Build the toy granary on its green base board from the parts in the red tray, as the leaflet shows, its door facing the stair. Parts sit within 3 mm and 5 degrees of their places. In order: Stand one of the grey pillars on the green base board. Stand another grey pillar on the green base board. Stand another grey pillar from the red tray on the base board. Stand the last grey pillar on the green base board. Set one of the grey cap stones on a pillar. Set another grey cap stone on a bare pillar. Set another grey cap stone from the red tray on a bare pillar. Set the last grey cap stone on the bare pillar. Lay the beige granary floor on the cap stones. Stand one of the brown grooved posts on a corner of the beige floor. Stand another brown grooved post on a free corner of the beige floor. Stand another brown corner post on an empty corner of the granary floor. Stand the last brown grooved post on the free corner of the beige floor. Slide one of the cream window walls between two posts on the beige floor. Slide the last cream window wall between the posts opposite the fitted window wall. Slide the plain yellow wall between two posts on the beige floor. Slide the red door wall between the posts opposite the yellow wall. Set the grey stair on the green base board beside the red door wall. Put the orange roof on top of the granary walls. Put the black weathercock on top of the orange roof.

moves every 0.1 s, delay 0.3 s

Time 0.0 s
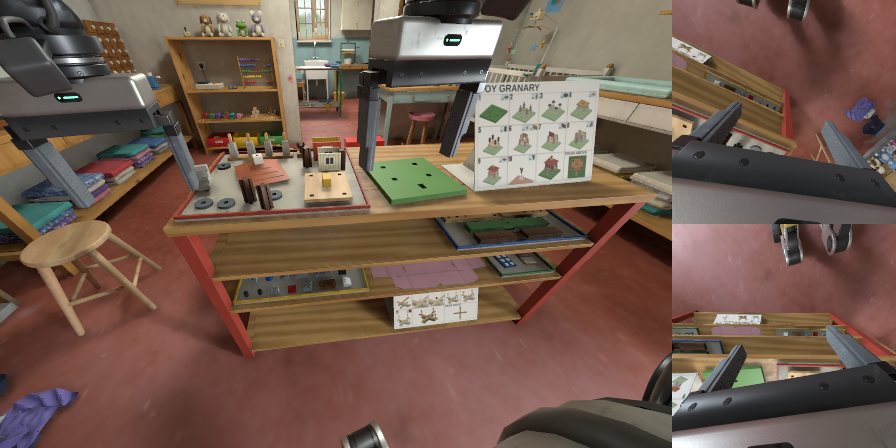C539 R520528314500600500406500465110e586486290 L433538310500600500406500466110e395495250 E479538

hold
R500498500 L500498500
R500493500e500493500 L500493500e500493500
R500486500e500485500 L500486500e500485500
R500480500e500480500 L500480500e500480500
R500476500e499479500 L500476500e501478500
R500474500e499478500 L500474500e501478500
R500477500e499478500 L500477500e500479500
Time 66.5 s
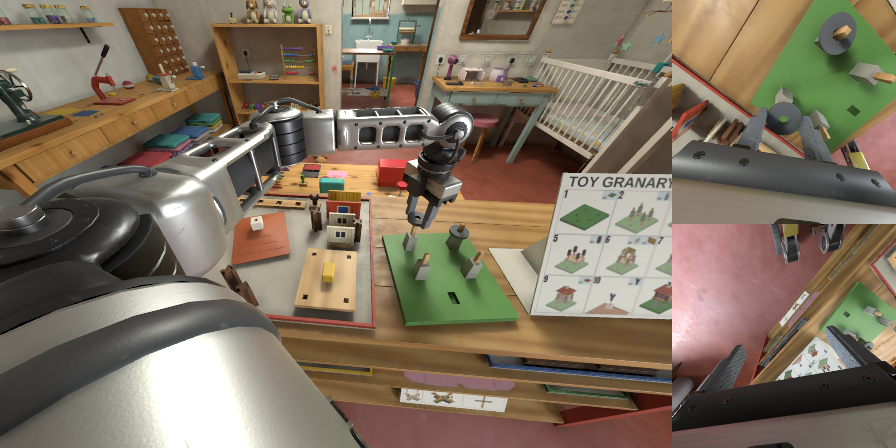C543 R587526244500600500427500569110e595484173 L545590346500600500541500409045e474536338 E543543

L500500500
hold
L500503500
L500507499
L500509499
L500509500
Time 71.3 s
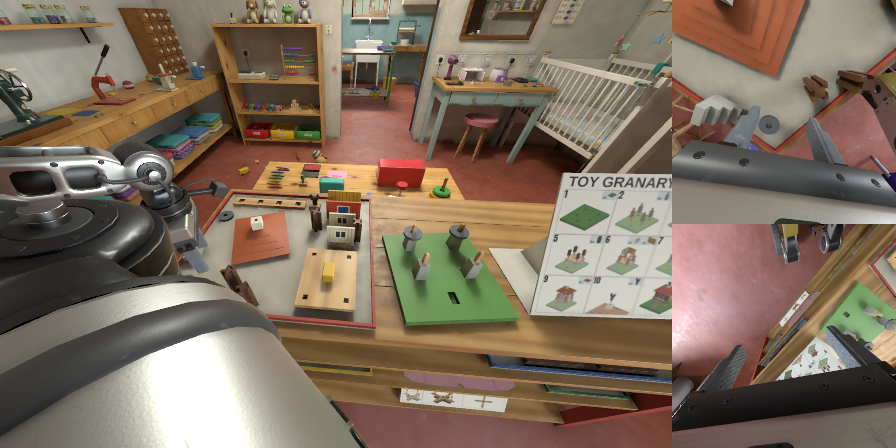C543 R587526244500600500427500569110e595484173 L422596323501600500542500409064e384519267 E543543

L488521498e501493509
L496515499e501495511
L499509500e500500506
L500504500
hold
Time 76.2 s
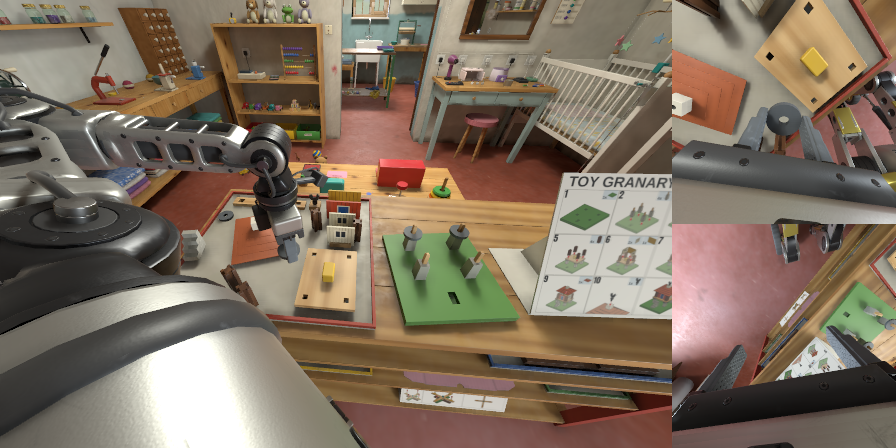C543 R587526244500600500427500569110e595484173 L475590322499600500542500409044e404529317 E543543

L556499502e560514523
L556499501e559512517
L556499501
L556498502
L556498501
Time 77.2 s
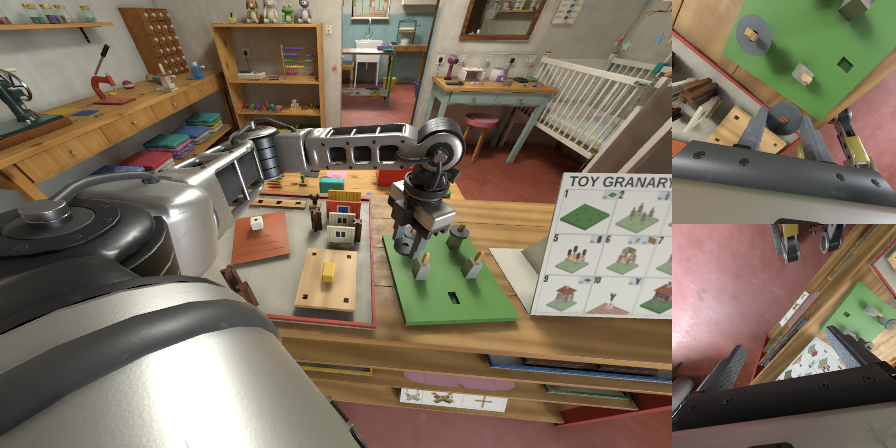C543 R587526244500600500427500569110e595484173 L536588323499600500542500409044e466544338 E543543

L551500502
L545501502
L535503502501500499500
L525506501
L513508501
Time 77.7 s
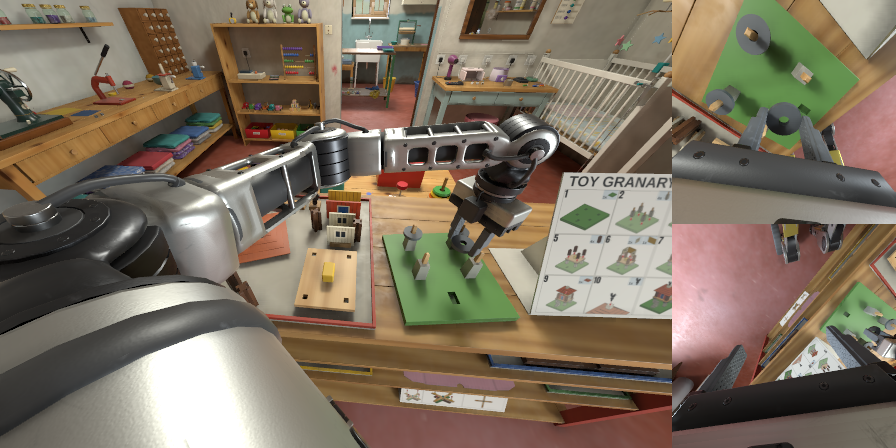C543 R587526244500600500427500569110e595484173 L565587324499600500542500409044e494541329 E543543

L505508501
hold
hold
hold
L499504501
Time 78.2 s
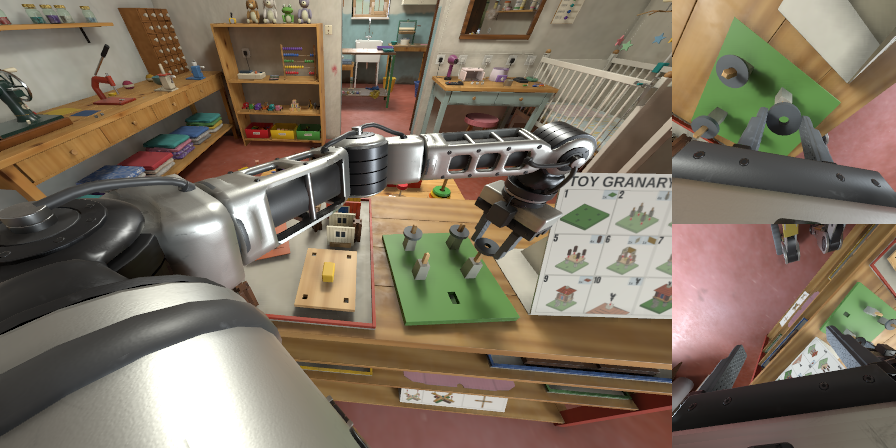C543 R587526244500600500427500569110e595484173 L577590324500600500542501409044e505540322 E543543

L499508501
L499509501
L500508501
L500511500
L500514499
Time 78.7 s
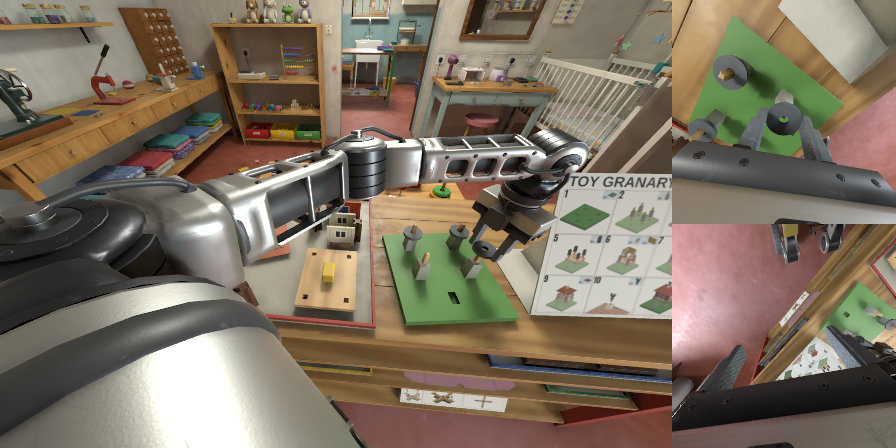C543 R587526244500600500427500569110e595484173 L576593324500600500542500409044e505541322 E543543

L500516500
L500515500
L500510500
L500505500
L500502500
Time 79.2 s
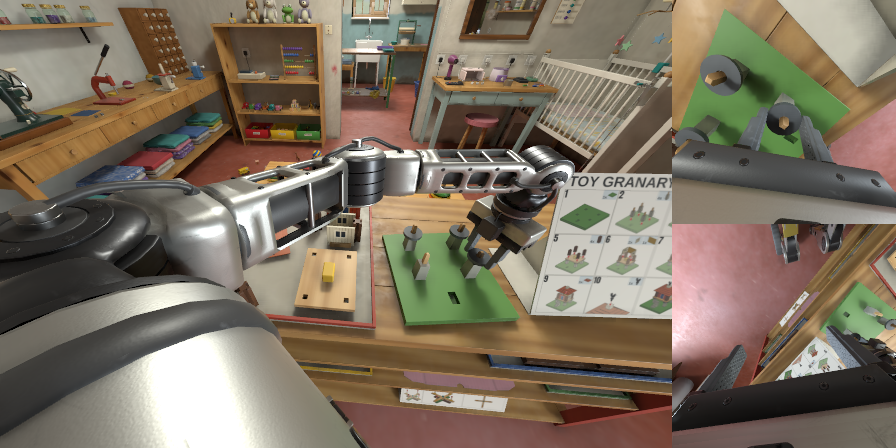C543 R587526244500600500427500569110e595484173 L576600325500600500542500409044e504544322 E543543

hold
hold
L500501500500501500516
hold
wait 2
L500500500
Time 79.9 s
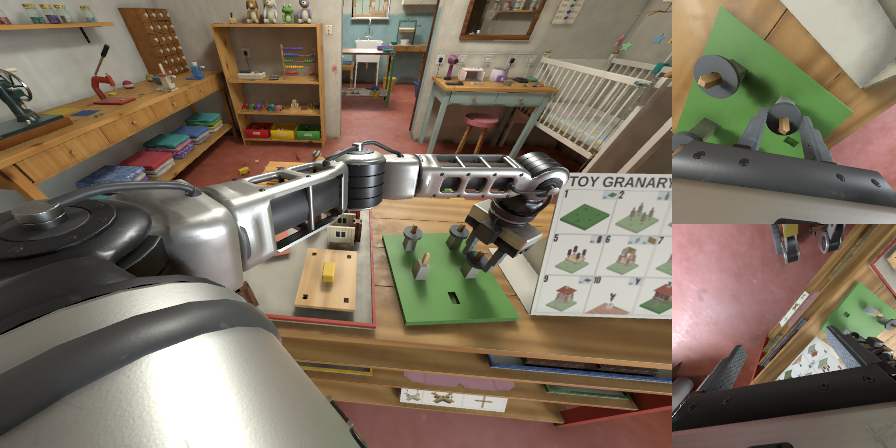C543 R587526244500600500427500569110e595484173 L576601325500600500541500409049e504546321 E543543

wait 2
L500491500
L498481501
L488473504
L475471509500501500504
L462477513499502500500
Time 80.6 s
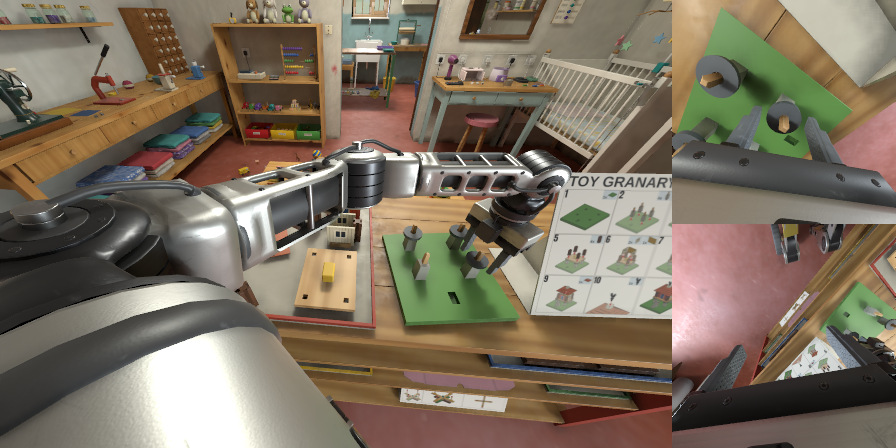C543 R587526244500600500427500569110e595484173 L576599324500600500541500409060e504545322 E543543

L454485515499502500500
L450494516500502500500
L450499517500502500500
L449502517499502501500
L449503517499502501500
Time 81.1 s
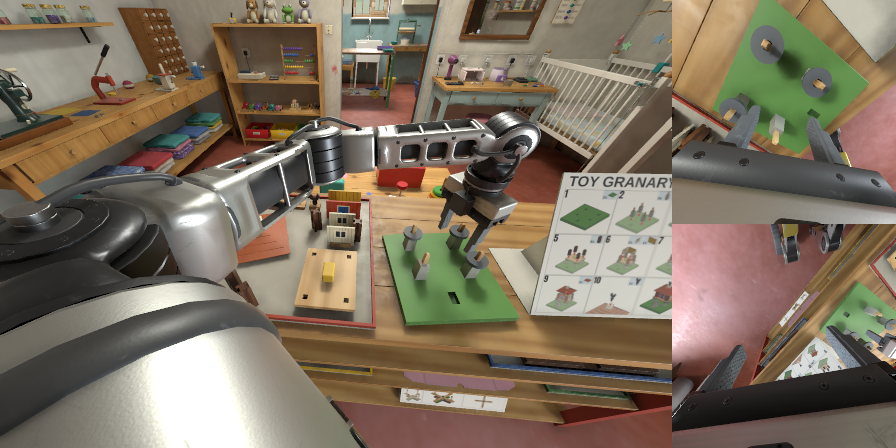C543 R587526244500600500427500569110e595484173 L559588331501600500539500408064e489541332 E543543

L449503517500502501500
L449503517500502500500
L450502517500502500500
L450502517500502501500
L450503517500502501500
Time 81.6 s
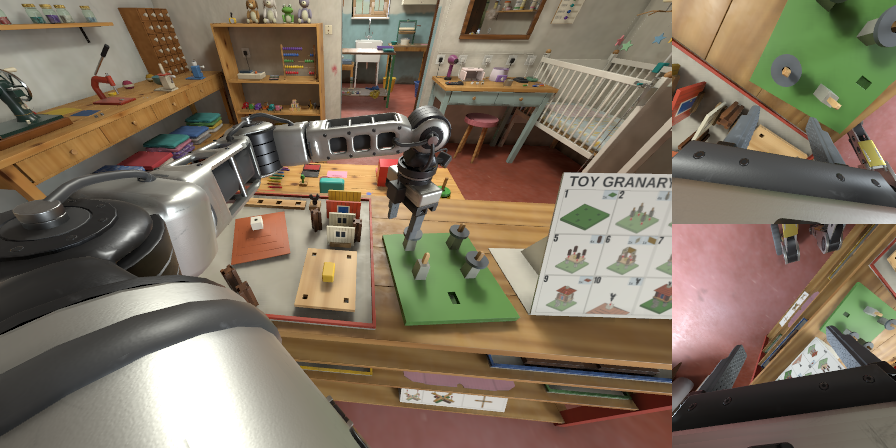C543 R587526244500600500427500569110e595484173 L531589340500600500535500406064e462542339 E543543

L450503517499502500500
L449503517499502500500
L449503517500502500500
L450503517500503501500
L450502517
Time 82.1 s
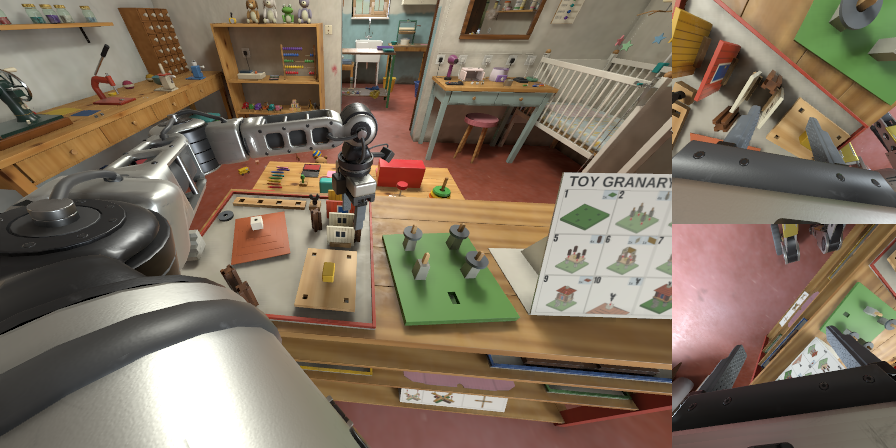C543 R587526244500600500427500569110e595484173 L504590349501600500531500405064e435540336 E543543

L450502518500502500500
L449502518500502500500
L450503517500502500500
L450503517500502500500
L449503517500502500500
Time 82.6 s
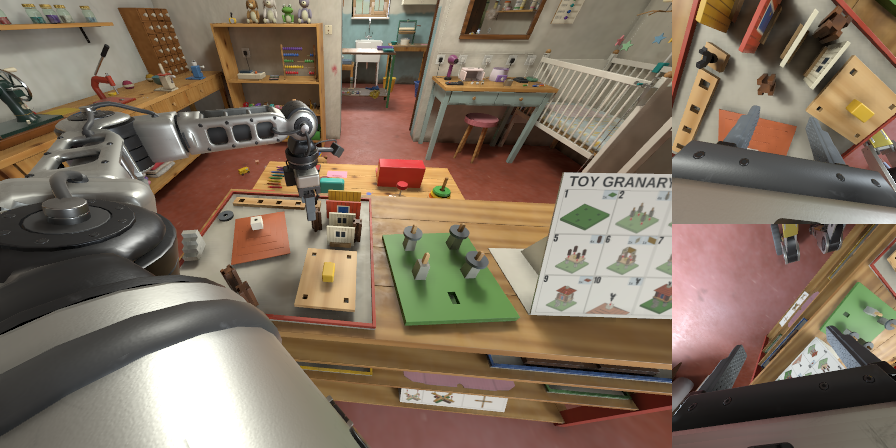C543 R587526244500600500427500569110e595484173 L476591359500600500527500404064e414534326 E543543

L449502517500502501500
L450502517500502501500
L450503517500502500500
L449504517500502500500
L449505517501502500500
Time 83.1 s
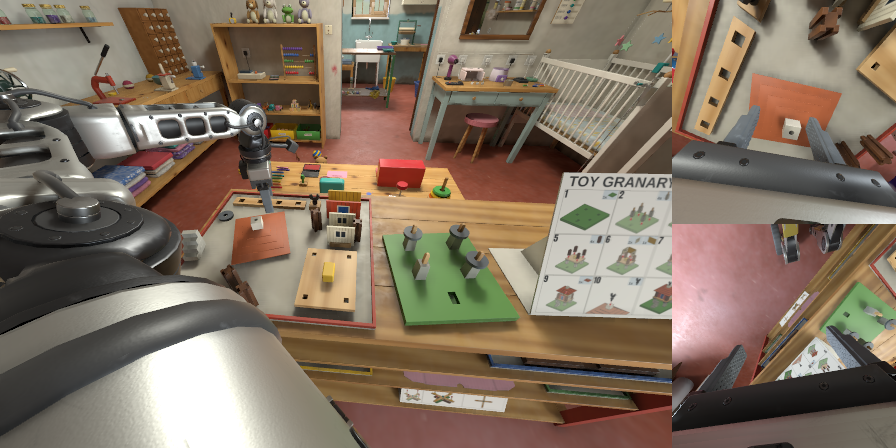C543 R587526244500600500427500569110e595484173 L449593368500600500524500403064e402528315 E543543

L451508517501502500500e496502496
L452512516500502501500
L459517514500503501500
L467523511
L479524507
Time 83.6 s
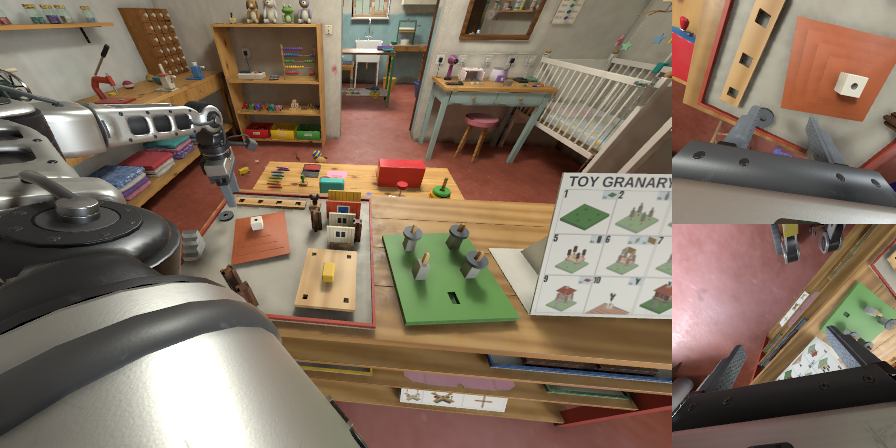C543 R587526244500600500427500569110e595484173 L422596377501600500520500402064e399526311 E543543

L490521503500501500500
L497515501
L500509501
L500504500
hold
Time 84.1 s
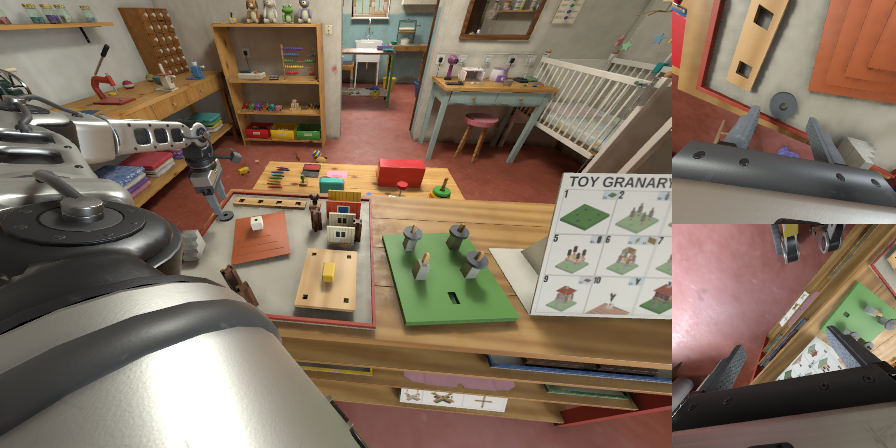C543 R587526244500600500427500569110e595484173 L409606381500600499517499402064e401528314 E543543

hold
L500500500
L500501500
L500506500501500500500
L500512500501501500500
L500516500
L500517500
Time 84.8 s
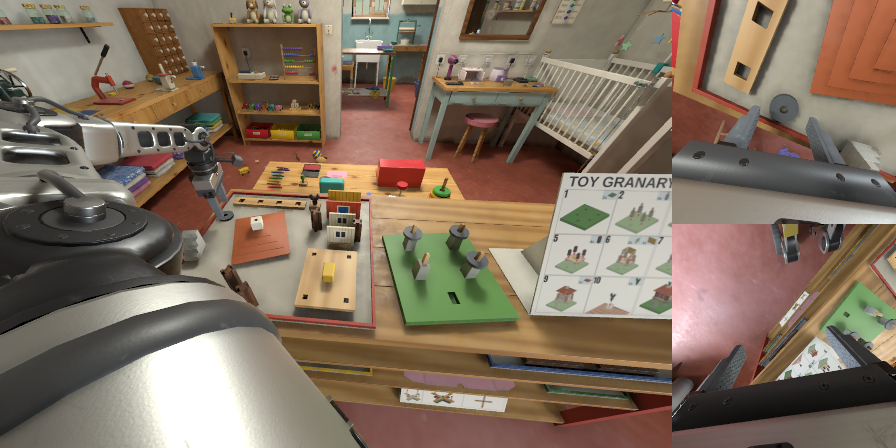C543 R587526244500600500427500569110e595484173 L409609382500600500517500402064e402529315 E543543

L500513500
L500508500
L500504500
hold
hold
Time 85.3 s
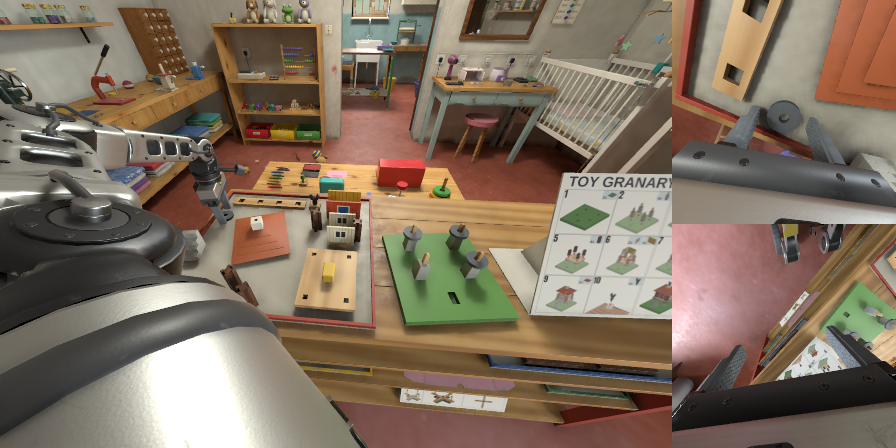C543 R587526244500600500427500569110e595484173 L409616382500600500516500401064e403530316 E543543

L500500500500500500460
L500500500500500500460
L500500500500500500460
L501500500500500500490
L501500500500500500490
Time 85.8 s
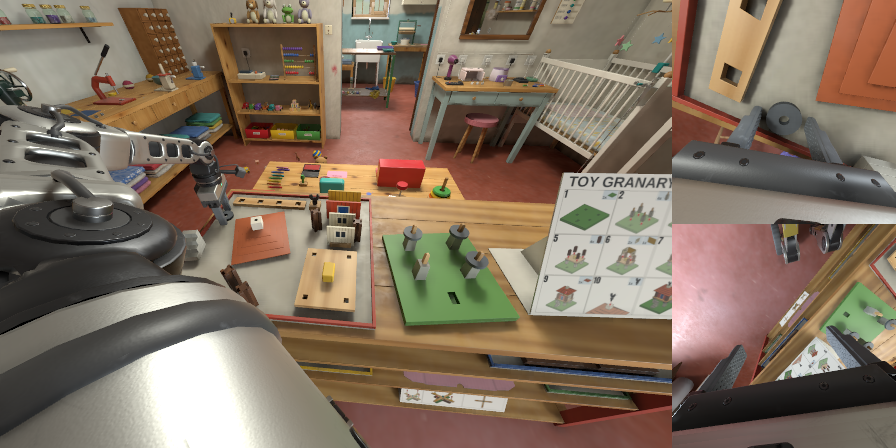C543 R587526244500600500427500569110e595484173 L409618382500600500516500401046e404531317 E543543

L500500500500500500490
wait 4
L500493500
L502484499
L506475497
L512469495
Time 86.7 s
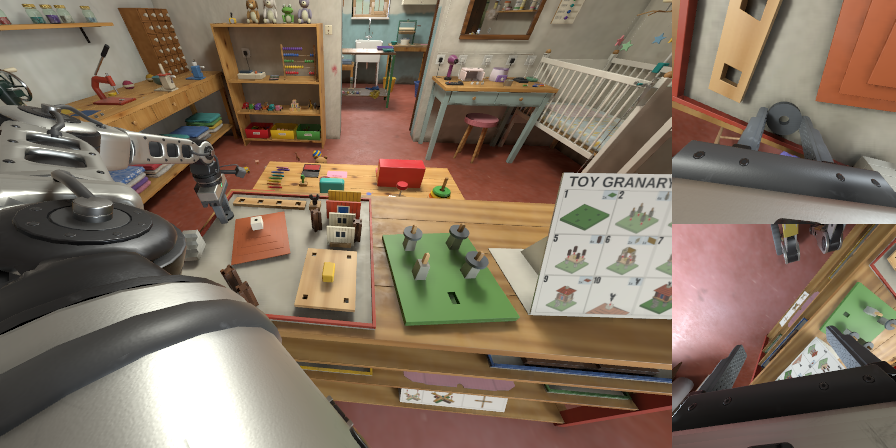C543 R587526244500600500427500569110e595484173 L409618382500600500516500401044e404531317 E543543

L525467490
L537469485
L545475481
L548481479
L550487479
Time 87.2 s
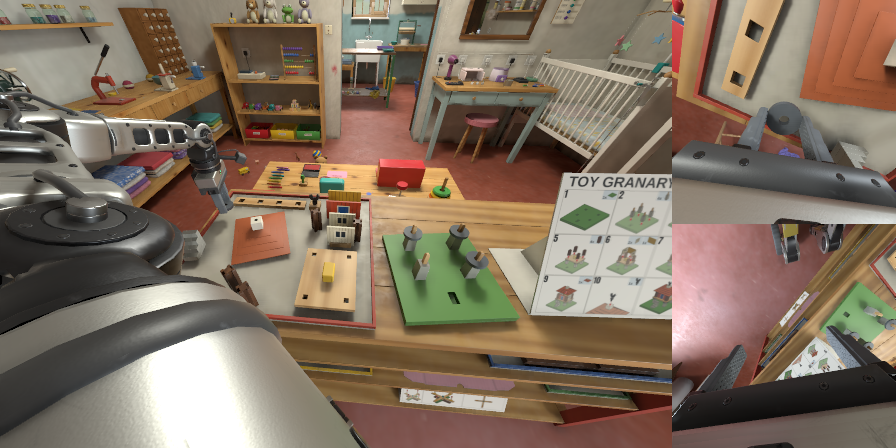C543 R587526244500600500427500569110e595484173 L415604379500600501516501401044e400526312 E543543

L551491479
L552494478
L552496478
L552497478
L552497478
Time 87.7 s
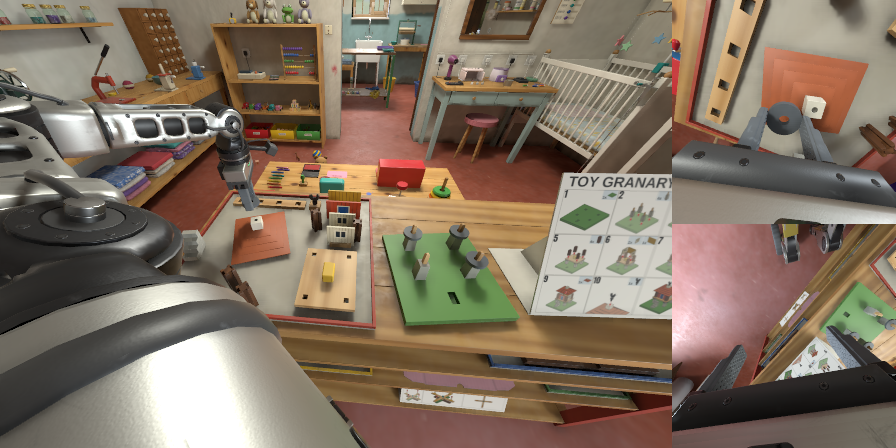C543 R587526244500600500427500569110e595484173 L441594368500600501516501401044e399525311 E543543

L552497478
L552497479
L552497479e530515525
L552496478e534513524
L552496478e537511523
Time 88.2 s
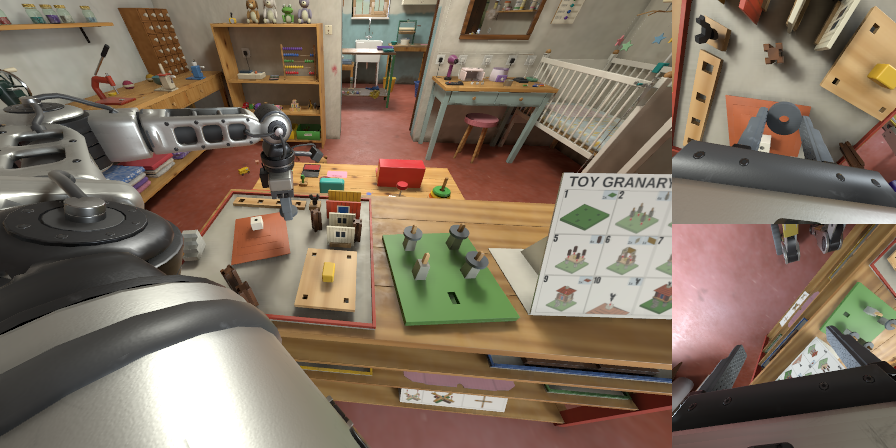C543 R587526244500600500427500569110e595484173 L466592357500600501516501401044e407531320 E543543

L552497478
L552497479
L552497479
L552497478
L552496478
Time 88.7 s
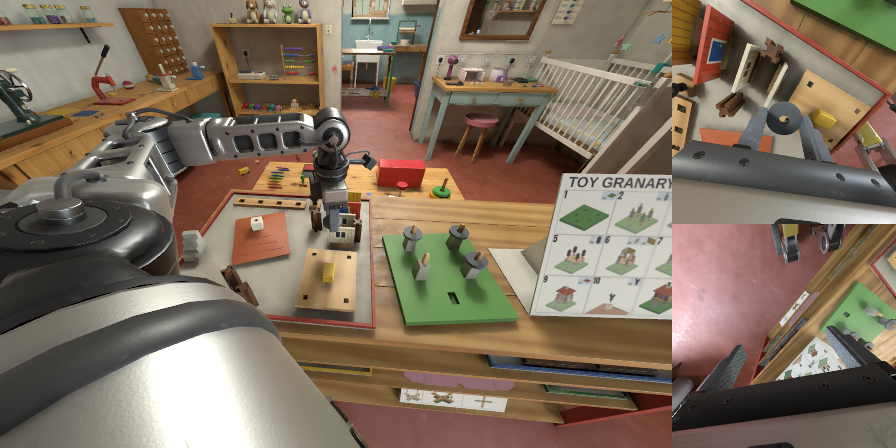C543 R587526244500600500427500569110e595484173 L497591344500600501516501401044e426538332 E543543

L551496478
L551497479e553501502
L547498480
L542498482
L532502486
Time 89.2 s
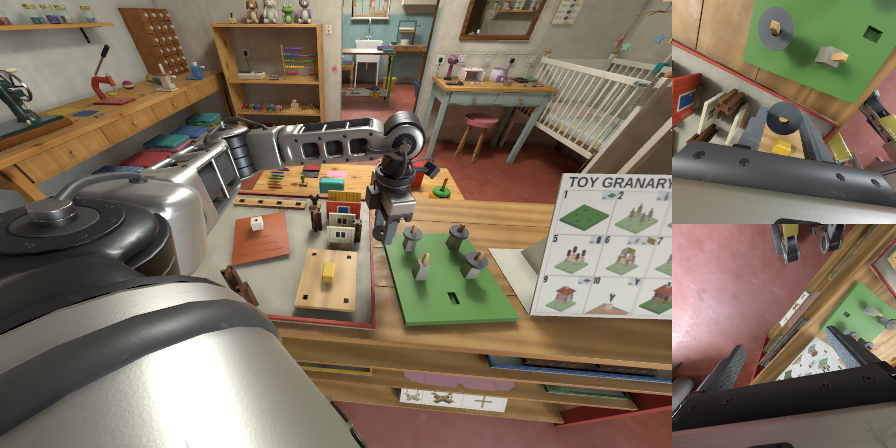C543 R587526244500600500427500569110e595484173 L525589332500600500517501401044e454544339 E543543

L523505491
L512507496
L504507499
L500505500
hold
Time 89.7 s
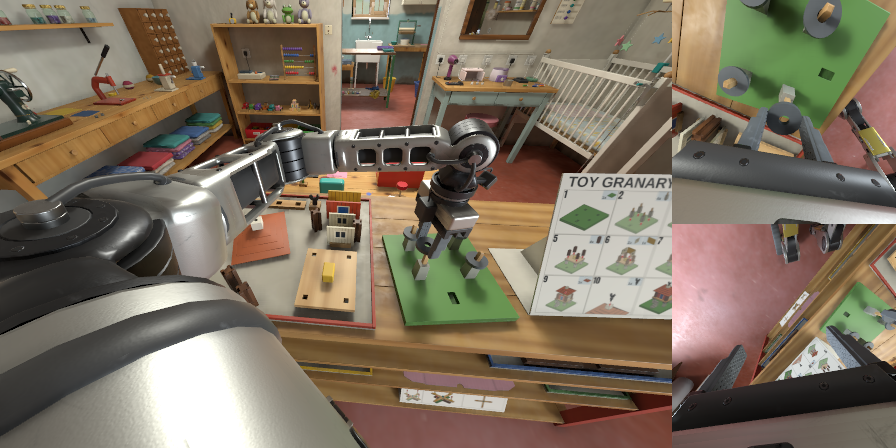C543 R587526244500600500427500569110e595484173 L545589324500600501517501401044e475544337 E543543

hold
hold
L499504500
L499507500499499500500
L500508500
L500508500
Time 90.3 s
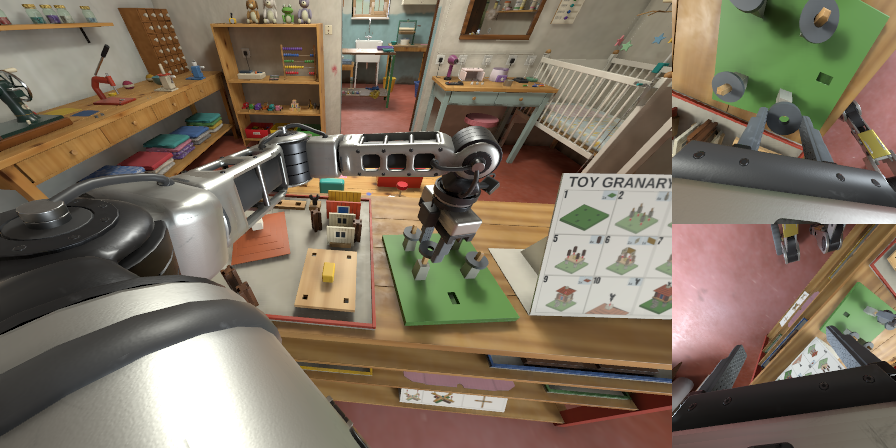C543 R587526244500600500427500569110e595484173 L546591323500600500516500401044e476545336 E543543

L500511500
L500514500
L500516500
L500515500
L500510500
